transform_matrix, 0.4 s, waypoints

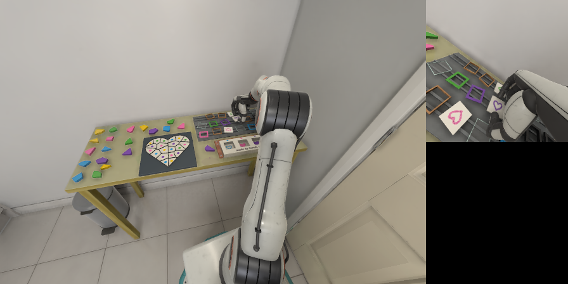R 711 -282 33, 0 9 -100, 100 -2 0, 24, tips 24 35 155, 24 98 156, 9 62 97, -14 58 86, -31 57 78. Base. Camera 19 127 603, 67 -25 -70, -34 -94 0
matrix: 0.022 1.000 0.005 0.711 0.995 -0.022 0.094 -0.282 0.094 0.003 -0.996 0.033; gripper: 0.024; thumb: 0.024 0.035 0.155; index: 0.024 0.098 0.156; middle: 0.009 0.062 0.097; ring: -0.014 0.058 0.086; little: -0.031 0.057 0.078
base: 0.000 0.000 0.000

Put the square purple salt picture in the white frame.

matrix: 0.064 0.998 0.014 0.634 0.994 -0.065 0.090 -0.288 0.091 0.008 -0.996 0.048; gripper: 0.020; thumb: 0.024 0.038 0.154; index: 0.024 0.096 0.155; middle: 0.009 0.063 0.097; ring: -0.015 0.059 0.086; little: -0.030 0.057 0.079
